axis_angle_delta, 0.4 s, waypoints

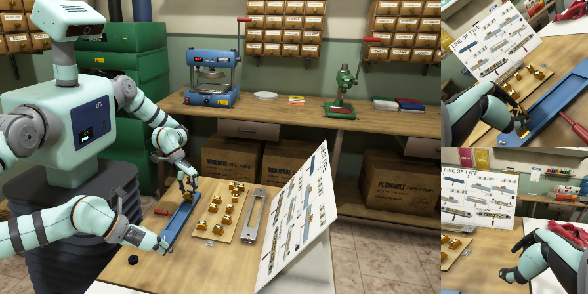R 423 -246 100, 20 59 -78, 95 -31 0, 22, tips 13 15 104, 13 63 105, 6 36 62. L 378 57 66, 0 -18 -98, -100 4 -1, 10, tips 12 -24 104, 12 -55 105, 5 -38 52. Base. Camera 705 -784 631, -23 89 -40, 97 25 1

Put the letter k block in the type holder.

right position: 0.0 0.1 0.0; gripper: 2.2; thumb: 0.0 0.0 0.0; index: 0.0 0.0 0.0; middle: 0.0 0.0 0.0
left position: -0.2 -0.2 -0.4; rotation: 0.32 -0.03 0.95 1.7; gripper: 0.0; thumb: 0.2 -1.5 -0.5; index: 0.2 1.4 -0.5; middle: 0.0 0.0 0.1
base: 0.0 0.0 0.0
